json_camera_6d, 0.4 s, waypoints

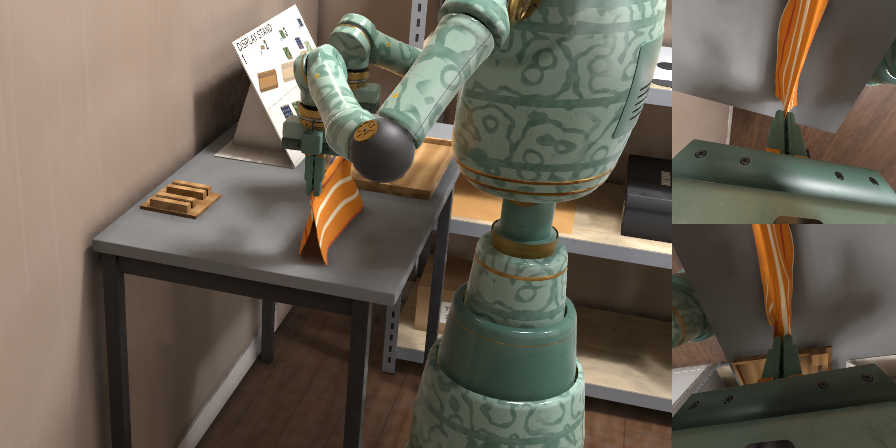R 22 -159 1945, -5 91 41, -98 -13 17, 2. L -39 -63 1726, -6 91 41, 97 15 -17, 2. Base. Camera 800, 5 -91 -42
{"right": {"position": [0.022, -0.159, 1.945], "rotation": [-0.209, 0.390, -0.897, -0.977, -0.132, 0.170], "gripper": 0.002}, "left": {"position": [-0.039, -0.063, 1.726], "rotation": [0.216, -0.391, 0.895, 0.974, 0.145, -0.172], "gripper": 0.002}, "base": [0.000, 0.000, 0.000]}

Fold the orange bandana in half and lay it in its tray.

{"right": {"position": [0.033, -0.224, 1.970], "rotation": [-0.218, 0.394, -0.893, -0.975, -0.127, 0.182], "gripper": 0.000}, "left": {"position": [-0.029, -0.130, 1.750], "rotation": [0.224, -0.391, 0.893, 0.973, 0.147, -0.180], "gripper": 0.000}, "base": [0.000, 0.000, 0.000]}
